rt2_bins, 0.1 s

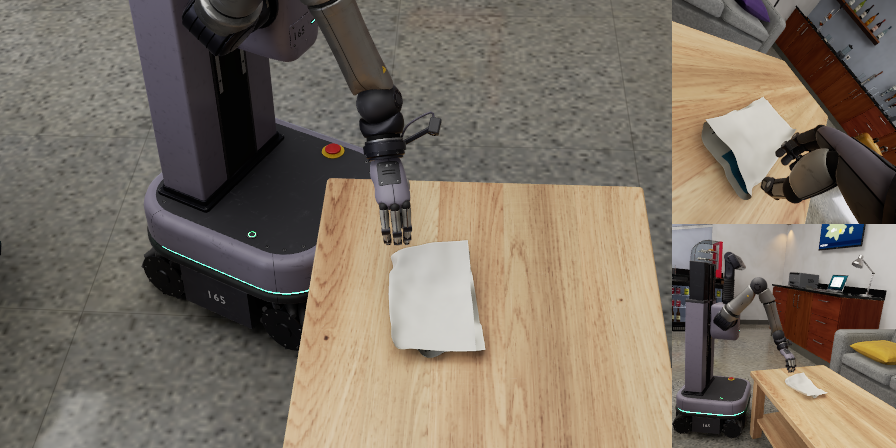R 462 -255 519, 10 -4 -99, 57 -82 8, 28, tips 13 19 105, 18 61 106, 4 60 106, -11 61 103. Camera 1108 -1379 1699, -42 61 -67, 85 53 -5

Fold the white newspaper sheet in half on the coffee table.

0 131 124 128 138 127 132 177 128 129 127 128 128 128 128 129 128 128 128 128
